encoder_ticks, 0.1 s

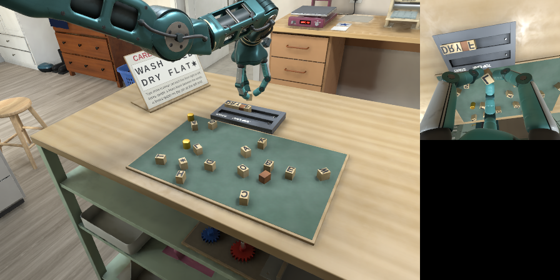R joints 19 53 44 36 -81 109, 655 -137 118, 1 -4 -100, -63 -78 3, 21, tips 0 -22 152, 13 7 150, -18 10 152. Torso joints 760. Base. Camera -90 -481 494, 69 46 -55, 52 -85 -6
2265,2647,2548,2453,1123,3283,21,0,-22,152,13,7,150,-18,10,152,760,0,0,2048

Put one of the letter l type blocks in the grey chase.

2243,2675,2537,2419,1254,3449,7,0,-18,150,13,7,150,-13,8,150,759,0,0,2048
